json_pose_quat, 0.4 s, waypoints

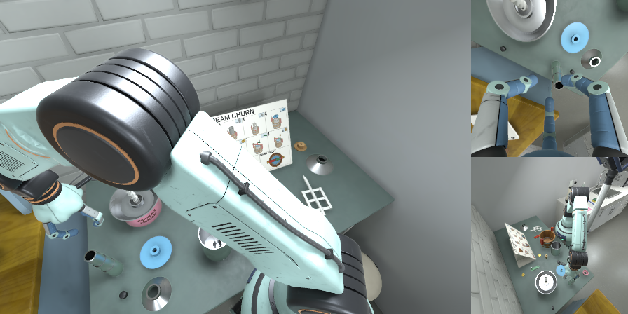R 454 341 268, 1 2 -100, -98 21 0, 44, tips 0 -30 146, 26 15 146, -26 15 146. Base. Camera 29 162 804, 50 -40 -77, -62 -79 0
{"arm": {"position": [0.454, 0.341, 0.268], "rotation": [0.010, -0.629, 0.777, 0.005], "gripper": 0.044, "thumb": [0.000, -0.030, 0.146], "index": [0.026, 0.015, 0.146], "middle": [-0.026, 0.015, 0.146]}, "base": [0.000, 0.000, 0.000]}

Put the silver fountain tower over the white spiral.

{"arm": {"position": [0.413, 0.382, 0.223], "rotation": [0.002, -0.629, 0.778, 0.001], "gripper": 0.045, "middle": [-0.027, 0.016, 0.146]}}
